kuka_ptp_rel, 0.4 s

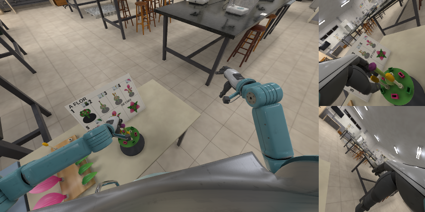R joints -7 27 19 131 20 -62 13, 442 -400 1146, 47 -9 -88, 87 -15 48, 96, tips 15 -12 123, 21 106 124, 4 106 125. L joints 32 37 -69 119 4 -80 74, 392 124 982, 5 -2 -100, -100 0 -5, 29, tips 15 -25 125, 21 -69 125, 4 -69 125. Torso joints 490. Base. Head -13 53. Camera 94 -17 1538, 58 -13 -80, -23 -97 0

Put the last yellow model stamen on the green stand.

L: PTP_REL {A1 2.30, A2 0.81, A3 2.65, A4 5.79, A5 4.05, A6 -5.94, A7 -1.81}
L: GRIP(28.7)
L: SET_middle({middle_x 1.0, middle_y 0.2, middle_z 0.0})
